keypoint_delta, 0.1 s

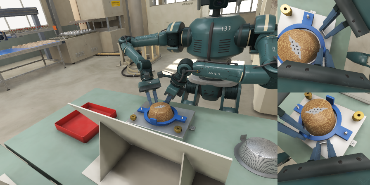R 29 430 704, 14 82 -56, -97 0 -25, 21. L 92 415 675, -36 91 22, 51 -1 86, 7. Base. Camera 478, -5 45 89, 99 11 0

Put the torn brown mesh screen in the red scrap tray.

R500500500480500495520500505 L500492500496499494504499506 B500500500
